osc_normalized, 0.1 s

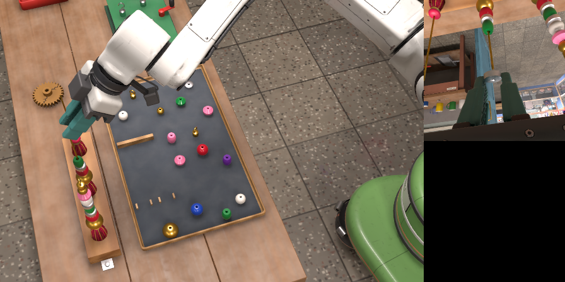R 940 -285 257, 63 -10 -77, 16 99 0, 21. Base. Camera 996 369 1095, -26 -50 -83, -89 46 0

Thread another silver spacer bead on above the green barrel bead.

[0.022, -0.002, -0.003, 0.001, 0.002, -0.006, 0.61, 0.000, 0.000, 0.000]
